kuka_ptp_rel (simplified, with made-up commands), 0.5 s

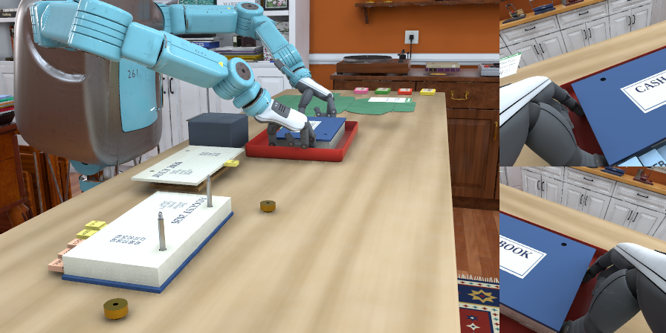R joints 100 45 -112 99 53 -31 89, 589 -138 19, 0 47 -88, 100 -2 -1, 43, tips 13 7 124, 15 87 125, 6 43 73. L joints 102 44 -115 98 55 -28 88, 594 135 22, -1 -47 -88, -100 1 0, 43, tips 14 -7 124, 14 -87 125, 6 -43 73. Torso joints 253. Base. Camera 834 -1271 309, -28 92 -27, 96 29 -2

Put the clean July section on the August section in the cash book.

R: PTP_REL {A1 5.46, A2 2.14, A3 -0.85, A4 1.97, A5 7.50, A6 -1.37, A7 -5.04}
R: GRIP(42.6)
R: SET_thumb({thumb_x -0.3, thumb_y 2.4, thumb_z 0.1})
R: SET_index({index_x 0.1, index_y -1.8, index_z 0.2})
R: SET_middle({middle_x 0.0, middle_y -0.1, middle_z 1.1})
L: PTP_REL {A1 5.74, A2 2.12, A3 -1.28, A4 2.18, A5 7.77, A6 -1.22, A7 -5.23}
L: GRIP(41.6)
L: SET_thumb({thumb_x -0.2, thumb_y -2.1, thumb_z 0.0})
L: SET_index({index_x 0.3, index_y 1.8, index_z 0.0})
